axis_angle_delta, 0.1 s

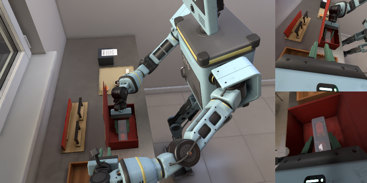R 485 120 834, 7 72 -69, 100 -10 -1, 49. L 580 319 1007, -9 -86 -50, -100 10 1, 22. Base. Camera 530 770 1841, -13 -67 -73, -98 20 0

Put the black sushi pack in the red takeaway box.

right gripper: 6.6
left position: 0.0 0.0 0.0
base: 0.0 0.0 0.0
